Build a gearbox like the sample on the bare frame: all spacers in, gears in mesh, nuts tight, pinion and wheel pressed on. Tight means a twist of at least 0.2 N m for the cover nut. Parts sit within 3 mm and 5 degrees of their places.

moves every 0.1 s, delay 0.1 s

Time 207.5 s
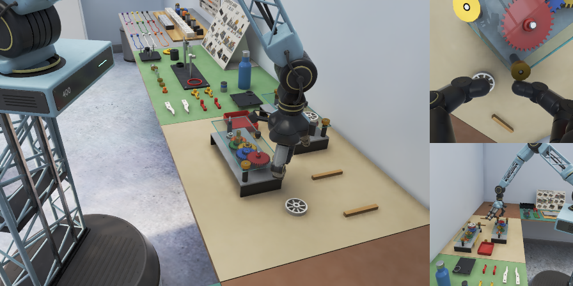C532 R547638446503600505542494591030t500472658i530625657m500525660r470621660e475477438

R486501509
R474500498
R474500507
R482499518
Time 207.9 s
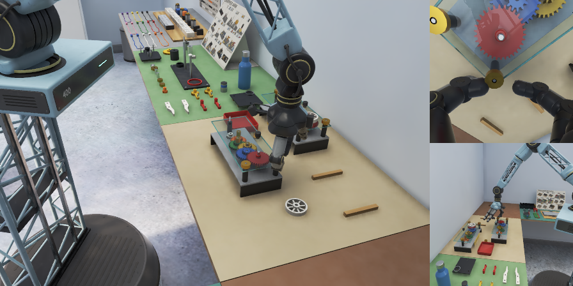C532 R542638451503600505541494591033t500470658i530625657m500526660r470621660e473474440

R487500519t500504499
R484500492
R481500464t500504499
R494499466t500501500
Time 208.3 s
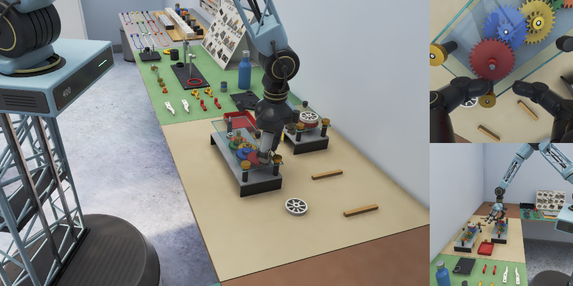C532 R536638453503600504541495591031t500472658i530625657m500526660r470621660e471471439

R513499490
R525500503t500499500
R527499494
R518500480m500497499
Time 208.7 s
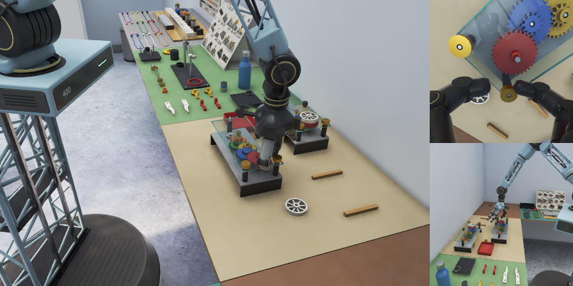C532 R540638448503600505541495591033t500473658i530625657m500529661r470621660e472474437

R513500480m500495498
R516500508m500493498
R519500536
R506500534m500499500
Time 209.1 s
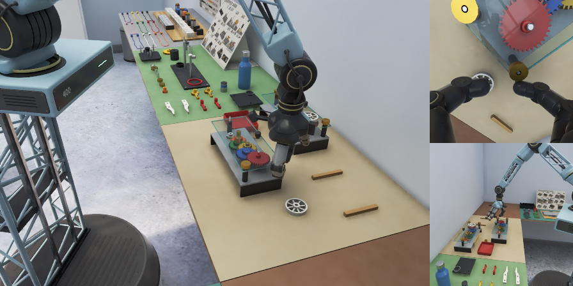C532 R546638446503600505542494591030t500472658i530625657m500525660r470621660e475477437

R486500510m500501500
R474499497
R474500506
R483500520t500502499
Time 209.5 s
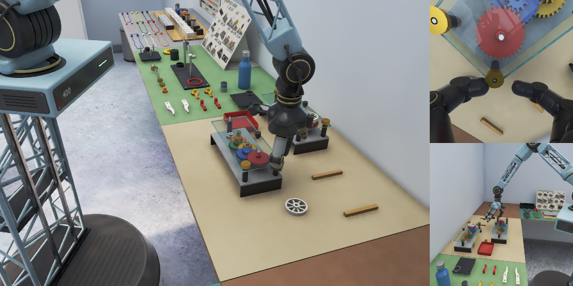C532 R542638451503600505541494591032t500470658i530625657m500525660r470621660e473474439

R487500519t500503499
R483500492t500505499
R481500464
R494500466t500501500
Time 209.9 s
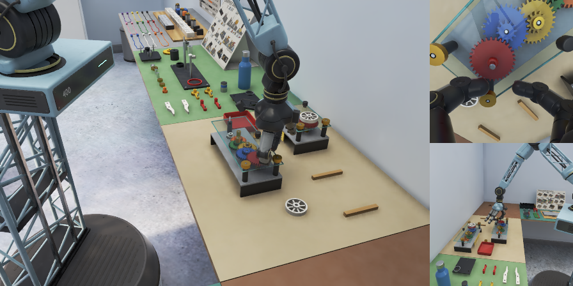C532 R535638453503600504541495591030t500472658i530625657m500526660r470621660e471471439

R513499490
R525500503t500499500
R527499494
R518500480
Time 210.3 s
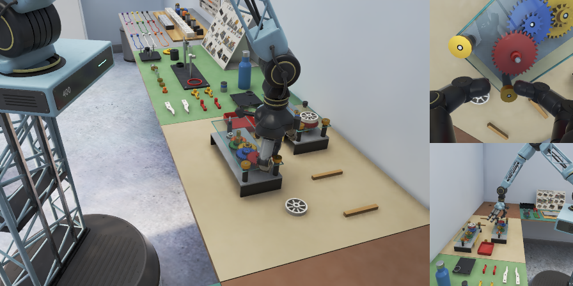C532 R540638448503600505541494591033t500472658i530625657m500529661r470621660e472474436

R512500478m500495499
R510500496m500493498
R507500517m500494498
R497500525m500499499
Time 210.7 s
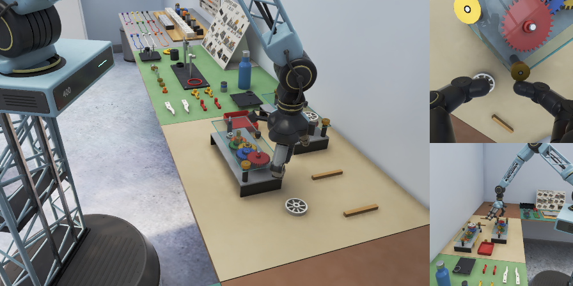C532 R545638443503600505542494591030t500472658i530625657m500525660r470621660e474477435

R485500518500498500500m500501500
R486500507501490500500
R494500503502483499500m500501501
R500501501501486500500
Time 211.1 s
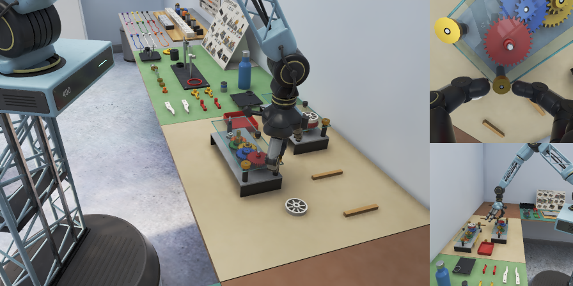C532 R541638450502600506533494594030t500472658i530625657m500525659r470621660e473475435

hold
R500500501500499500500
hold
hold
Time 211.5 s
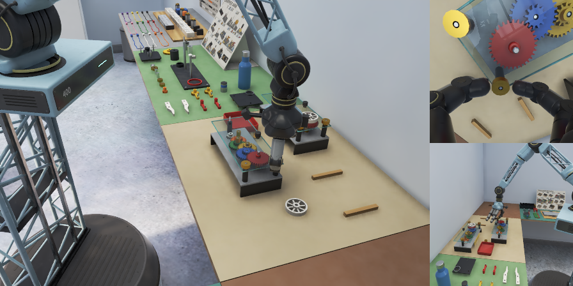C532 R541638450502600507525493597031t500472658i530625657m500526660r470621660e473476434

R500500500500502500500t500504500m500496500r500504496
R500500500500504500500t500507500m500493500
Rm500495500
Rt500499500m500495500r500504496
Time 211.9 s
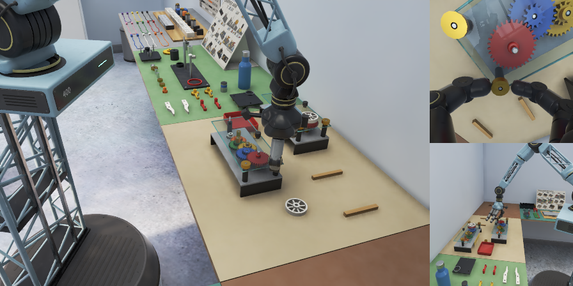C532 R541638450502600506528493596023t500475658i530625657m500521660r470620661e473475434

Rt500501498i500499501m500494497
Rt500509495i500494505m500483491r500501499
Rt500517491i500493506m500474484r500497502
R500499499500503500500t500518490i500492506m500473482r500494505
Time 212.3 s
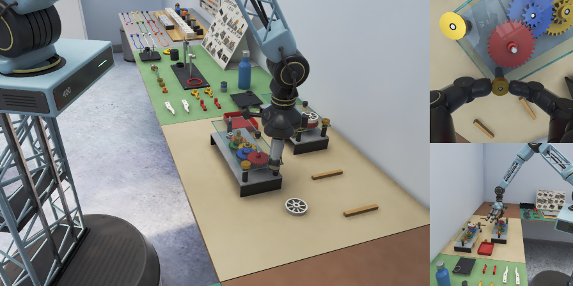C532 R541638450502600507528493596019t500476657i530621660m500519660r470619662e473476434

R500499500500519500500t500519490i500492506m500472482r500494504
R500499500500536500500i500492506m500471482r500496503
R500498500500546500500i500492505r500497502
R500499500500548500500i500492505r500494504
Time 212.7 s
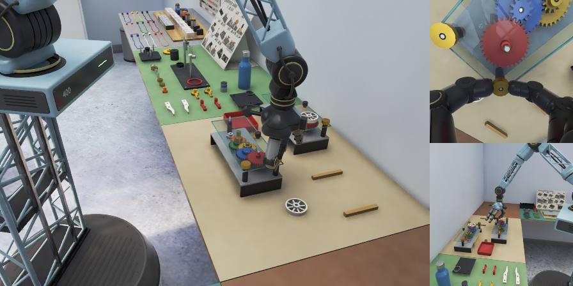C532 R541639450504600506558493581018t500477657i530612667m500519659r470611668e473473441

R500499500500549499500i500492505r500497502
R500499500500548499500i500492505r500497502
R500499500500548500500i500492505r500498501
R500499499500545500500
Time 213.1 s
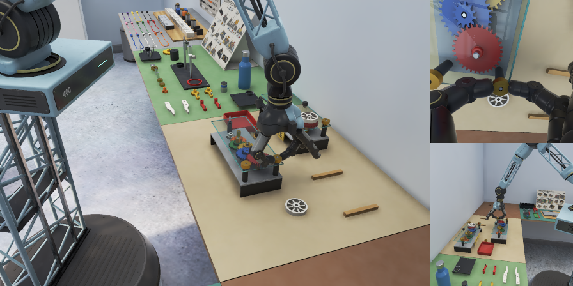C532 R541639450507600502596492527018t500478657i530602673m500519660r470607671e475472455

R500499500500529500500
R500499500500512500500i500499500r500497501
hold
Rr500496502
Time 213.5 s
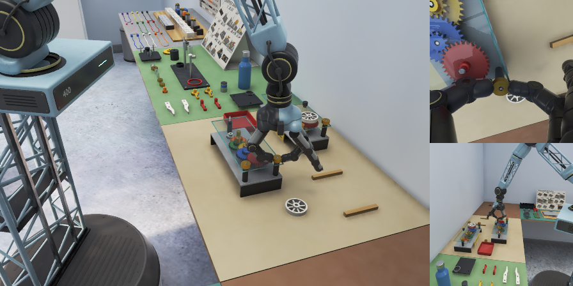C532 R541639450507600500599493492018t500478657i530598675m500519660r470603673e476471460

Ri500498501r500495503
hold
hold
R500498499
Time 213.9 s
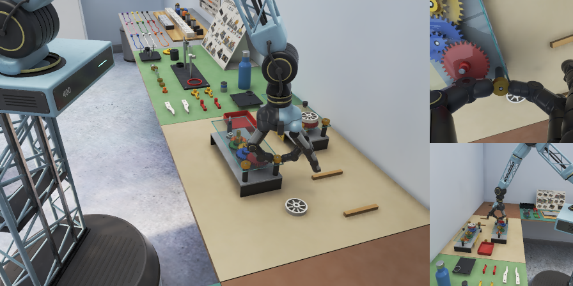C532 R541639450507600500599493493018t500478657i530596676m500519660r470598675e476471460

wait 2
Rt500514493m500477487
R500498500t500505498m500491497
Rt500499500m500499500
Rm500500499
Rt500500499m500500499
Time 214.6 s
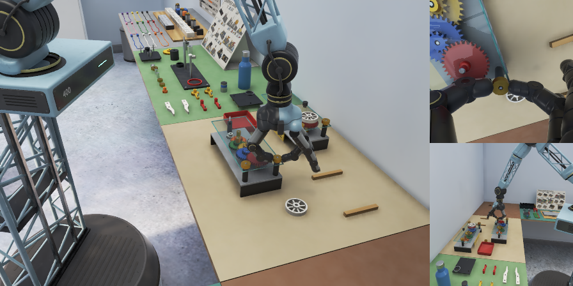C532 R541638450507600500599493493021t500476658i530596676m500520661r470598676e475471460

R500499500500497500500t500500499m500500499
R500500500500482500500t500498499m500502499
R500501500500465500500t500495500i500510495m500506499r500509495
R500501500500455500500t500495500i500517490r500515491
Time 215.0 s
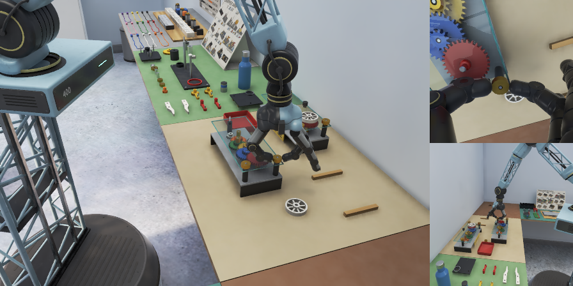C532 R541638450507600501599493509025t500474657i530596676m500522660r470598676e475471455

R499500500500453500500t500497500i500517490m500504500r500519487e496503469
R499500501500454500500t500500501i500515490m500501500r500517488
R500500501500457500500t500504500i500514489m500498500r500514489
R500500499500474500500t500507500m500495500
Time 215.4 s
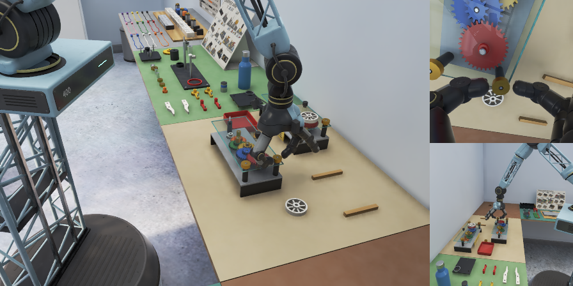C532 R541638450506600505573493568032t500471658i530617664m500526660r470619662e474473443

R500500499501493500500t500507500m500492500
Ri500504496m500495500
Rt500498500m500499500
Rt500504497i500501499m500490495r500498502
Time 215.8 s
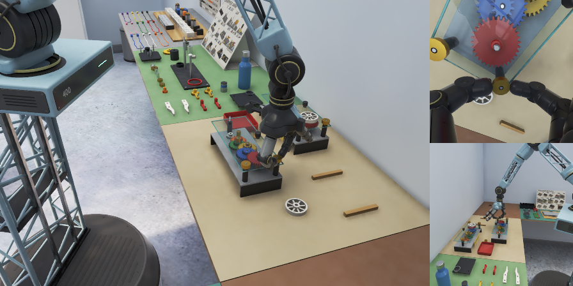C532 R541638450505600506563492577022t500476658i530621660m500522660r470625657e473473441

Rt500512493i500498501m500479488r500495505
Rt500517490i500495504m500472482r500491508
R500500500500503500500i500494505r500491507
R499499500500518500500t500518491i500495504m500472483r500492506
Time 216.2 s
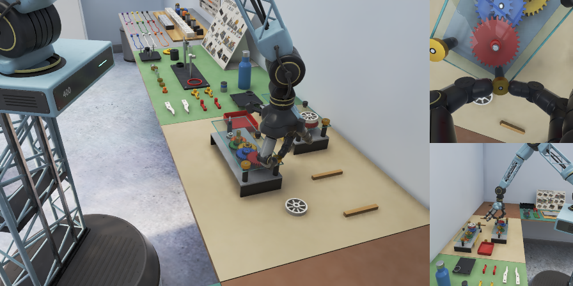C532 R541638450505600506564492577019t500477656i530614666m500519659r470618663e473473441

R499499500500534500500i500496503r500492506
R499499500500544500500r500492505
R499499501500546500500i500497502r500493505
R500499500500546500500
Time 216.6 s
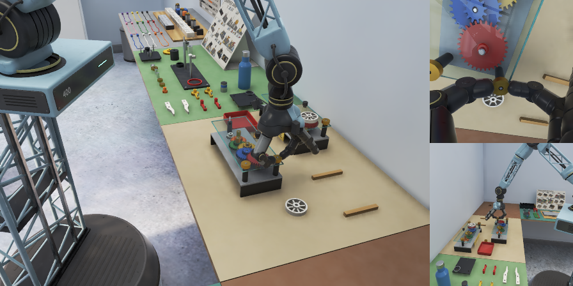C532 R541638450507600504592492539018t500478657i530610669m500519659r470608670e475472452

R500499500500542500500r500496502
R500499500499528500500r500501499
Rr500501499
Rr500498501
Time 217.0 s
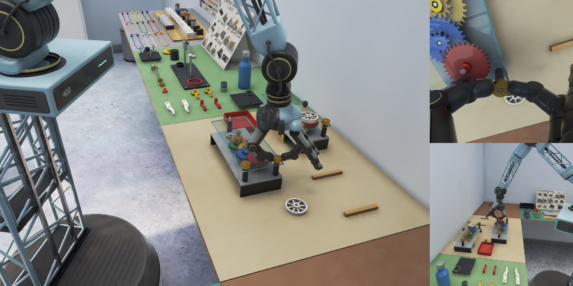C532 R541638451507600500599493492017t500478657i530608670m500519659r470605672e476471462

R500499496
hold
Rt500509496m500485493r500499500
Rt500501500m500499500r500502499
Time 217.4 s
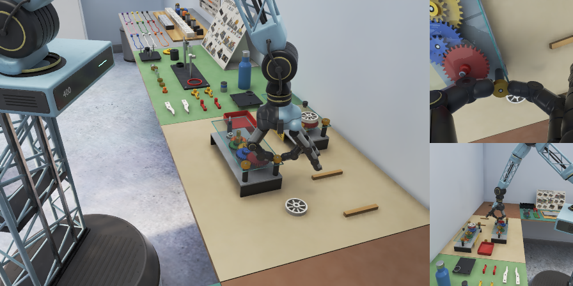C532 R541638451507600499599493492017t500478657i530608670m500519659r470603673e476471462

R500498496t500499500m500499500
Rm500500499
Rt500500499
Rt500500499m500500499
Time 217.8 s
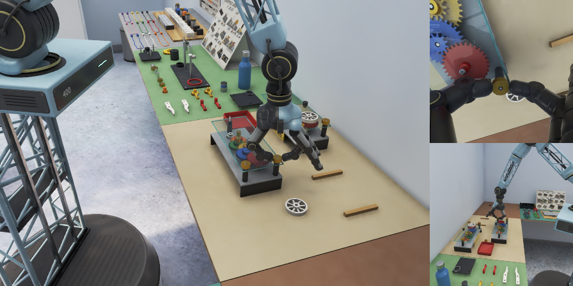C532 R541638450507600499599493492022t500475657i530608670m500521660r470605672e475471462

Rt500496499i500501499m500504499r500502499
Rt500495500i500509494m500506500r500510493
Rt500495500i500513490r500511492
Rt500498501m500502501r500511492
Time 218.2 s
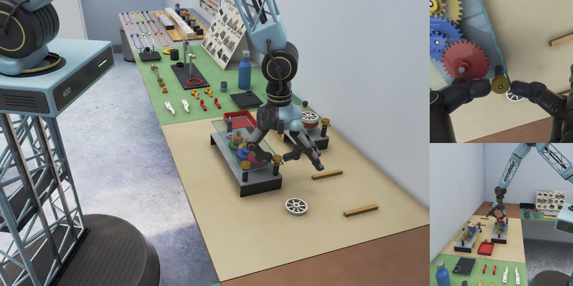C532 R541638449508600499599492492030t500472657i530612667m500525659r470610668e475471461

Rt500500501i500509492r500511491
Rt500501501i500506495r500508493
hold
Rr500503497
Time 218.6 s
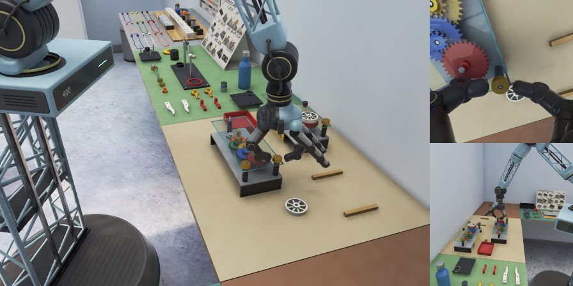C532 R541638449507600499599493492032t500471658i530624658m500526660r470622659e475471461

R500501501
hold
hold
hold
